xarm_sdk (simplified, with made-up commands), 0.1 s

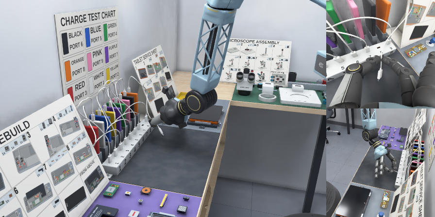R 753 -96 72, 60 -56 -57, -66 -75 4, 0, tips 0 -11 176, 30 124 157, 0 12 178, -30 124 157. Base. Camera 640 1054 574, 7 -93 -36, -100 -8 1
arm.set_servo_cartesian([753.4, -96.4, 72.3, 175.6, -55.1, -38.0])
arm.set_gripper_position(0)
arm.move_thumb(0.0, -11.1, 176.4)
arm.move_index(30.3, 124.4, 157.3)
arm.move_middle(0.0, 12.0, 178.1)
arm.move_ring(-30.3, 124.4, 157.0)
base.move(0.0, 0.0, 0.0)

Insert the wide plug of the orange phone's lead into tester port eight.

arm.set_servo_cartesian([752.1, -112.6, 85.1, 177.5, -58.0, -32.3])
arm.move_thumb(0.0, -5.4, 174.6)
arm.move_index(30.3, 124.7, 157.5)
arm.move_middle(0.0, 8.1, 177.0)
arm.move_ring(-30.3, 125.1, 157.3)
